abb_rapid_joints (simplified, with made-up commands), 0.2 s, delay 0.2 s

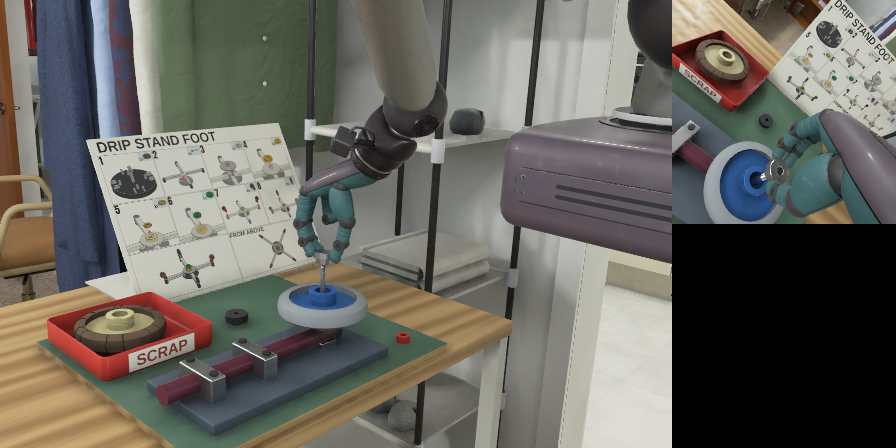R joints -52 67 -50 126 -33 -49 65, 474 59 166, 4 1 -100, 99 15 4, 21, tips 15 27 124, 24 64 125, 6 63 125, -10 42 56, -22 42 51. Torso joints 886. Camera -184 664 447, 70 -66 -26, -68 -73 3
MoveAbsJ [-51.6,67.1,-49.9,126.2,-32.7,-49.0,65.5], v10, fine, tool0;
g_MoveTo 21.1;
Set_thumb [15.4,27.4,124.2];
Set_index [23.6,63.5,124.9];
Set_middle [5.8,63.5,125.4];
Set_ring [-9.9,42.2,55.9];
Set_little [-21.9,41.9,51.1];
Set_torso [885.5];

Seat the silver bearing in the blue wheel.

MoveAbsJ [-51.2,68.4,-49.4,125.9,-30.9,-50.2,64.7], v30, fine, tool0;
g_MoveTo 6.6;
Set_thumb [16.3,40.9,120.5];
Set_index [22.7,57.8,123.2];
Set_middle [5.6,55.8,122.5];
Set_ring [-9.9,42.3,55.6];
Set_little [-21.4,41.6,51.4];
